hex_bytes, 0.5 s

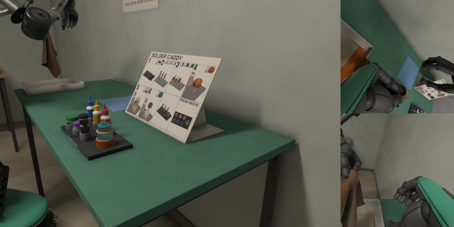R -588 -50 1439, -35 90 25, -8 -30 95, 44, tips 14 17 124, 21 76 125, 4 76 125, -13 77 122, -28 78 109. L -723 -58 1455, 67 10 -74, -47 -72 -52, 0, tips 12 -42 124, 21 -49 125, 4 -48 126, -12 -47 122, -28 -49 109. Base. Camera 334, 0 30 95, 100 0 0

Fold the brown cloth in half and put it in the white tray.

7317CE8C47F09E38D68A18008008008008008008008008008008008008008008007E68316EDADA622941FF5800800800800800800800800800800800800800800800800800800
